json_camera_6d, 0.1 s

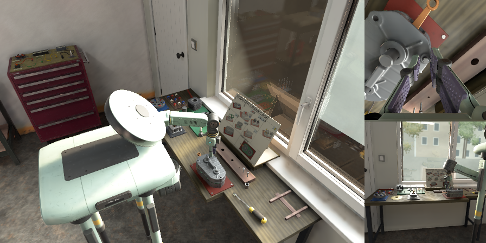R 183 194 1574, 4 80 60, 39 -57 73, 18. Base. Camera 1209, -4 -80 -60
{"arm": {"position": [0.183, 0.194, 1.574], "rotation": [-0.921, -0.201, 0.333, 0.387, -0.566, 0.728], "gripper": 0.018}, "base": [0.000, 0.000, 0.000]}

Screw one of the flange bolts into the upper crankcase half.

{"arm": {"position": [0.183, 0.195, 1.575], "rotation": [-0.754, -0.368, 0.544, 0.655, -0.476, 0.587], "gripper": 0.009}, "base": [0.000, 0.000, 0.000]}
